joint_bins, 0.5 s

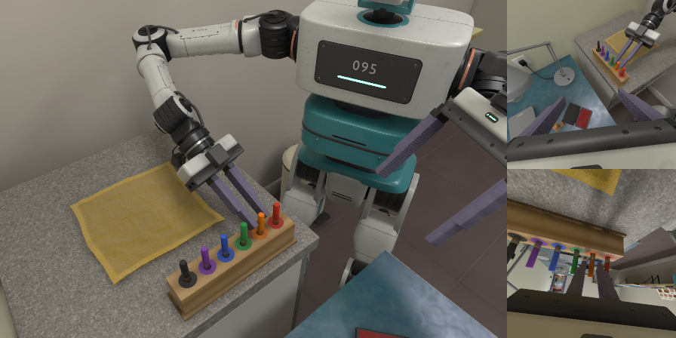R joints 76 66 -84 117 -62 41 135, 436 -90 973, 16 80 -57, -98 20 0, 25. L joints 136 67 -105 129 -70 64 -164, 409 152 1124, 42 -45 -79, -74 -68 0, 128. Torso joints 347. Base. Camera 834 121 1517, -65 -35 -68, -48 88 0

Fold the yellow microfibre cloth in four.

130 131 130 129 131 132 128 49 117 125 141 129 122 134 145 175 129 128 128 128
